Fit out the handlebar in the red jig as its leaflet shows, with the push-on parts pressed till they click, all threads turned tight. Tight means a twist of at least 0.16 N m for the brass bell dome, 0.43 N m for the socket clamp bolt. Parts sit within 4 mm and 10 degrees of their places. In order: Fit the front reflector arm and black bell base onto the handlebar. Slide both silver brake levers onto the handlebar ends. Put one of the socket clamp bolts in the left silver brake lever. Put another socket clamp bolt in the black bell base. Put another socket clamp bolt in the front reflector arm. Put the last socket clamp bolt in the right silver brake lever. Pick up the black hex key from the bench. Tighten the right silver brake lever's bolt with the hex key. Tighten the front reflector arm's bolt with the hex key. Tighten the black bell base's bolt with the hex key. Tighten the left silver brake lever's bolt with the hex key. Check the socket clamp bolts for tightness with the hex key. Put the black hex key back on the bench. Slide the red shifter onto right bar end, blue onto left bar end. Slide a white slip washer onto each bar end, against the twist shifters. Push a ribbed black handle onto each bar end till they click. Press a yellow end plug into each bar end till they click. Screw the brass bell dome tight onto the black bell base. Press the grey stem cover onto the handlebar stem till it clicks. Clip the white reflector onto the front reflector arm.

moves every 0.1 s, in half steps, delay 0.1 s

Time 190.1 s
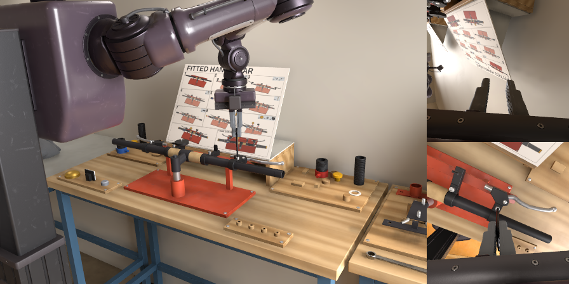C518 R509592519500600500596500470004e529500448 L411577607599508507493500600025e302523545

R493502498501616501500e492498535
R494502500501616501500
R496502501500616500500e498510533
R499502501499618501500e492496538
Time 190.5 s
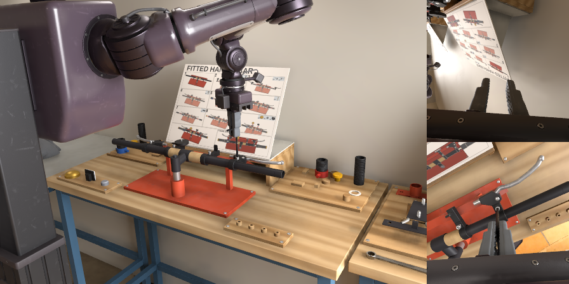C518 R508592520500600500548500412004e529500449 L411577607599508507493500600025e302523545

R499502501500616500500
R499502501500616500500e497508531
R501504501500616500500e494500534
R503502500501616501500e491496534
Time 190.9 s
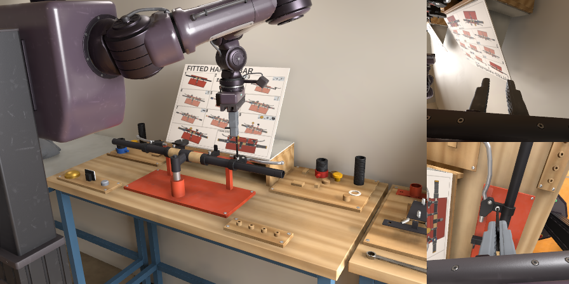C518 R508592522500600500452500412004e528500451 L411577607599508507493500600025e302523545

R503502500500616500500
R504502499500618500500e495506530
R506502497500618500500e494498528
R506502497501616501500
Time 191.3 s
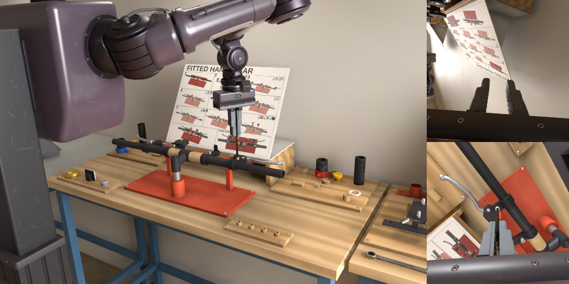C518 R509592522500600500402500482004e528500451 L411577607599508507493500600025e302523545

R506502494500616500500e500514525
R504502493500616500500e497506525
R504502493500606500500e494496525
R501492496500560500500e491492531
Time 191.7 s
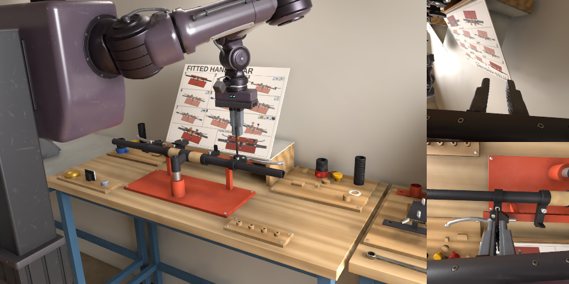C518 R511592522500600500422500562004e529500450 L411577607599508507493500600025e302523545

R501482499500502500500e491490531
R499480499500446500500e490486530
R494484497500406500500e488482531
R493492496500388500500e488484534
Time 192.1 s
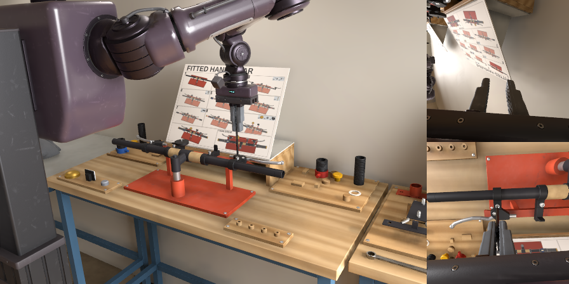C518 R510588523500600500406500534004e528497450 L411577607599508507493500600025e302523545

R494498497500386500500e490486532
R494502494500386500500
R493502493500386500500
R494502491500386500500
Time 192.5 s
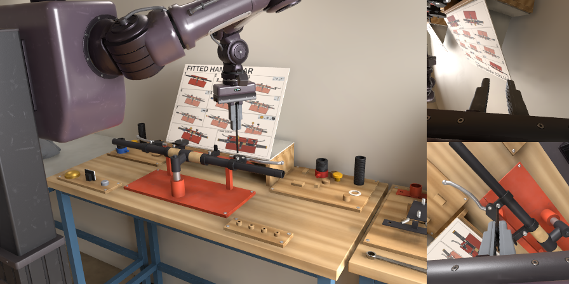C518 R509588522500600500413500450004e526494451 L411577607599508507493500600025e302523545

R494502491500386500500
R496502490500386500500e490488527
R497502489500386500500e488484525
R500500489500386500500e493492524
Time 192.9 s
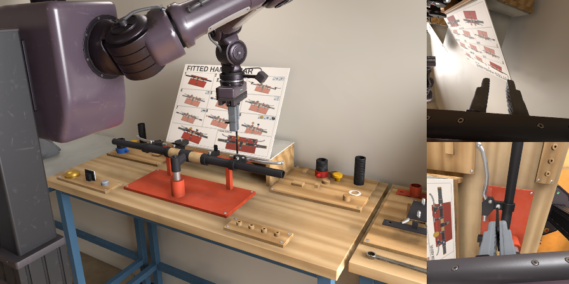C518 R508588522500600500482500402004e525491451 L411577607599508507493500600025e302523545

R500502489500386500500e498506524
R502502487500386500500e498506524
R503502489500386500500e498504524
R504502490500386500500e498506524
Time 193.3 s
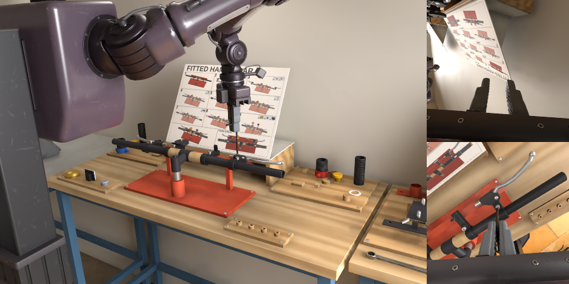C518 R509588520500600500564500423004e526491449 L411577607599508507493500600025e302523545

R504502490500386500500
R504502493500386500500e498508527
R506502494500386500500
R506502494499384501500
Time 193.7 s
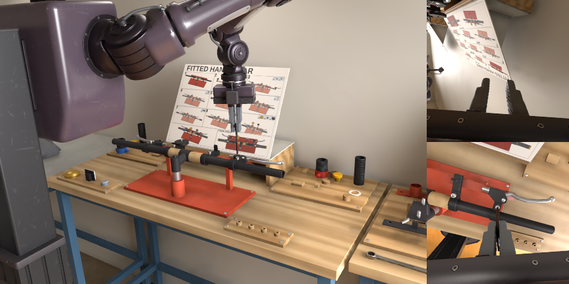C518 R509589519500600500599500488004e526491448 L411577607599508507493500600025e302523545

R506500497500384500500e498506530
R504502499500386500500
R504504496500386500500
R504502499500386500500
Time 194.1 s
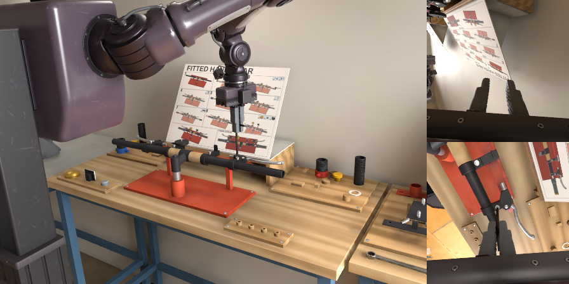C518 R511589520500600500565500576004e526491448 L411577607599508507493500600025e302523545

R501500499500394500500e498512535
R500500497500434500500
hold
R501502496500496500500
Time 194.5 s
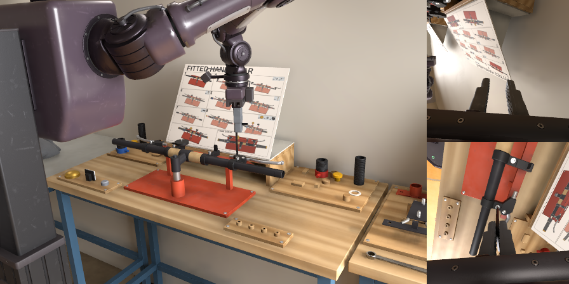C518 R511589520500600500519500598004e526492449 L411577607599508507493500600025e302523545

hold
hold
R497506494
R497514494
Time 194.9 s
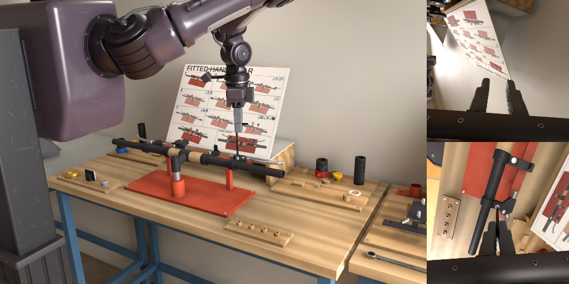C518 R511589521500600500518500598004e526492449 L411577607599508507493500600025e302523545

R499518496
R499516496
hold
R500504494
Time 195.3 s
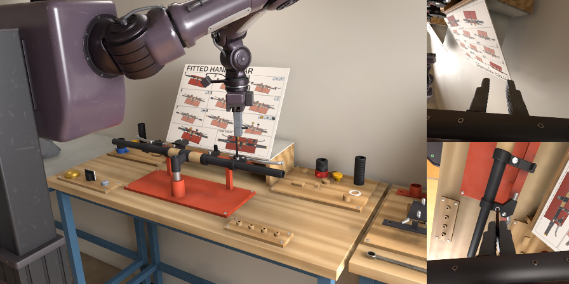C518 R511592521500600500518500598004e526493450 L411577607599508507493500600025e302523545

hold
hold
R499502493499546501500
R499502490499592501500
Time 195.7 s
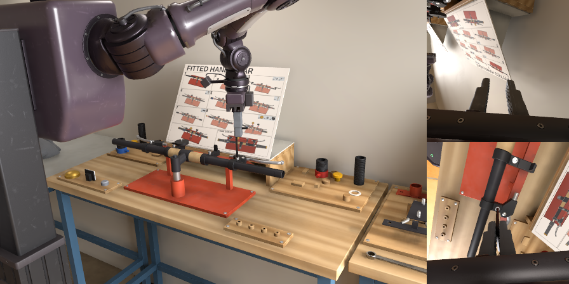C518 R511592521500600500523500597004e526493450 L411577607599508507493500600025e302523545

R496502490500606500500
R496502490500606500500
R494502491500608500500
R493502493500608500500e500516528
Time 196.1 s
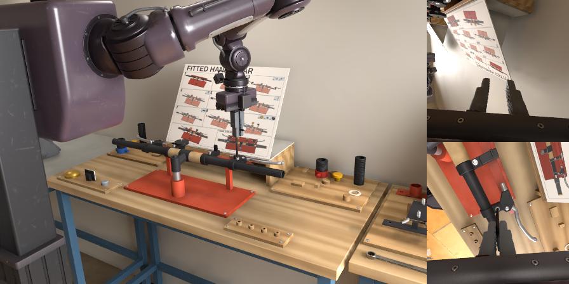C518 R510592519500600500591500542004e528499448 L411577607599508507493500600025e302523545

R492502494500608500500e498512530
R493502496501608501500e498514530
R493502496501608501500e497510531
R494502497500608500500e494498534
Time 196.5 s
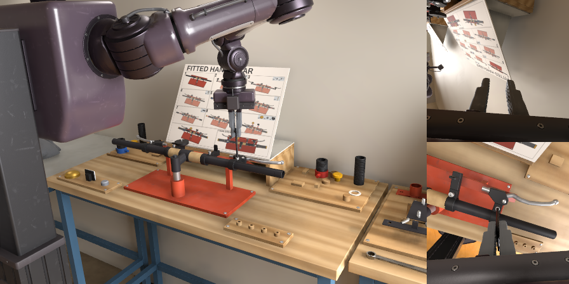C518 R509592519500600500592500462004e529500448 L411577607599508507493500600025e302523545

R493502498500606500500
R494502500500606500500e497508534
R497502500501608501500e492498535
R499502501500608503500e491494537
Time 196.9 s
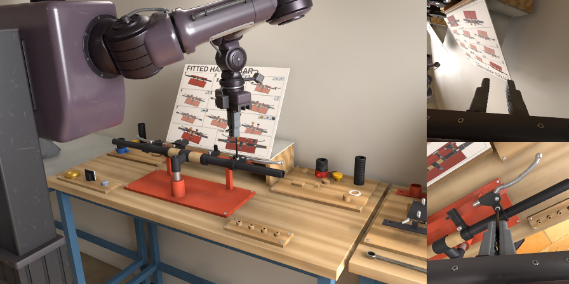C518 R508592520500600500536500407004e529500450 L411577607599508507493500600025e302523545

R499502501500608500500
R499502501500608500500
R501502501500608500500e492500535
R503502500500600500500e491492534
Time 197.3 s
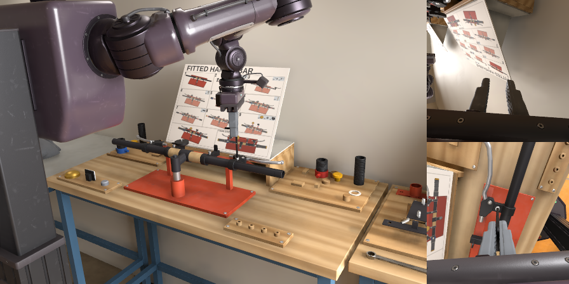C518 R508592522500600500456500410004e528500451 L411577607599508507493500600025e302523545

R501502499500562500500
R499502496500522500500
hold
R499502496501500501500
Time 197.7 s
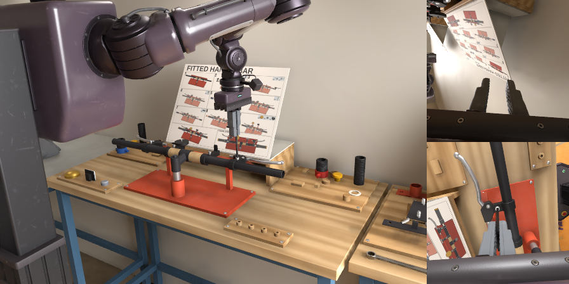C518 R508592522500600500433500426004e528500451 L411577607599508507493500600025e302523545

hold
R499502496500502500500
R500502494500514500500
R501502496501528501500
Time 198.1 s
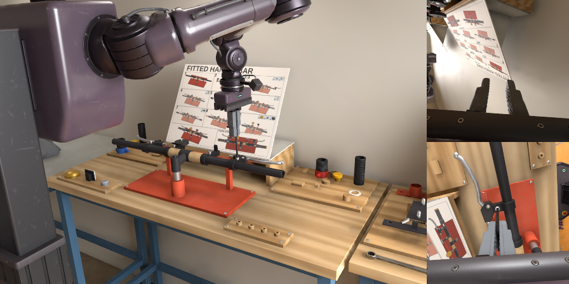C518 R508592522500600500430500429004e528500451 L411577607599508507493500600025e302523545

R503502494501534501500
R503502494500536500500
R501502496500536500500
R501502496500534500500e494502531
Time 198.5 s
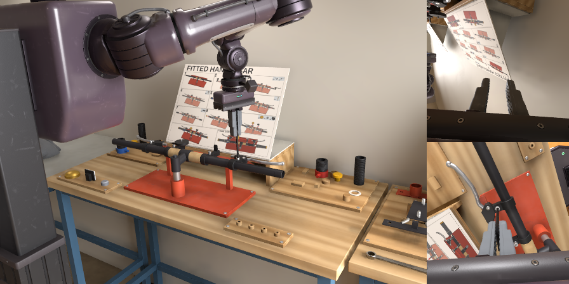C518 R509592522500600500416500446005e529501451 L411577607599508507493500600025e302523545

R501502496499526501500
R499500496500490500500 L500498494
hold
hold
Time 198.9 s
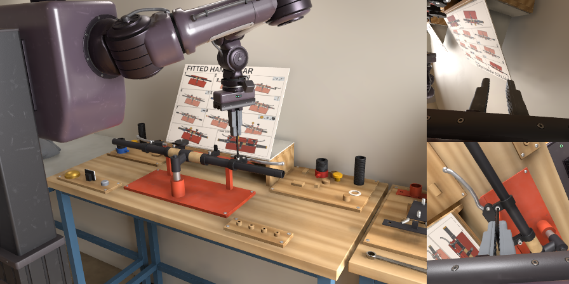C518 R509592522500600500413500450005e529501451 L411577607599508507493500600025e302523545

hold
hold
R500502494500510500500
R500502494500520500500e493492530
R500502494500522500500
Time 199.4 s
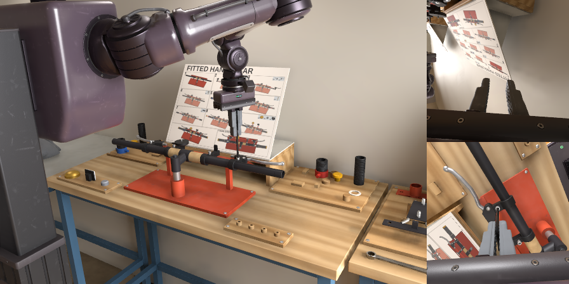C518 R509592522500600500411500454005e529500451 L411577607599508507493500600025e302523545

R500502494500524500500
R500502494499526501500
R500502494499524501500
R500502494499516501500
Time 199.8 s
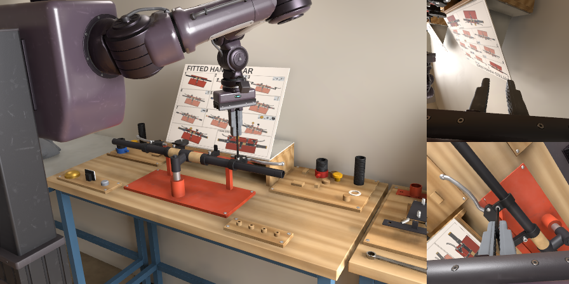C518 R509592522501600500405501468006e529500451 L411577607599508507493500600025e302523545

hold
hold
R500502494499516501500
R501502496499526501500
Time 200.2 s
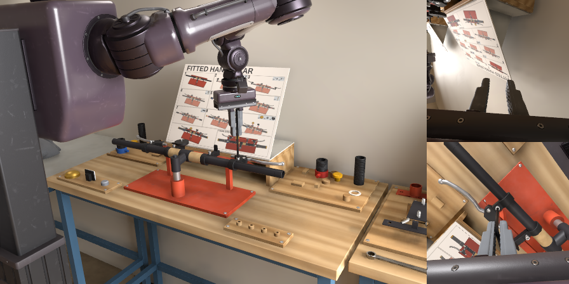C518 R509592522501600500404501473007e529501451 L411577607599508507493500600025e302523545

R501502496500520500500
R500502494
R500502494500504503500
hold
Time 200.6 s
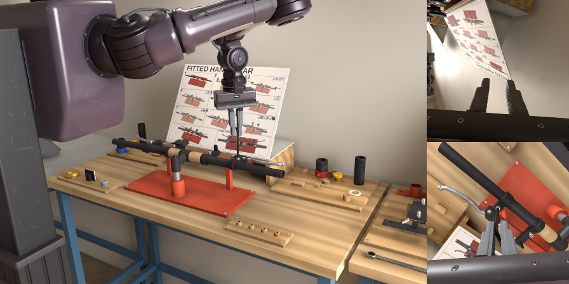C518 R510592522501600501402501482008e529501450 L411577607599508507493500600025e302523545

hold
R499502496499492501500
R499502496499482501500e493494532
R499502496500478500500
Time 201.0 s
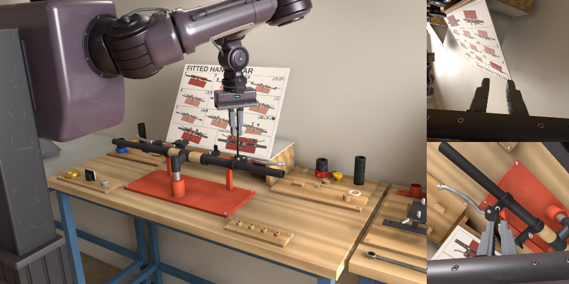C518 R510592522500600500403500477007e529500451 L411577607599508507493500600025e302523545

R497502497500476500500
R497502497500476503500
R497502497500476503500
R497502497501476501500
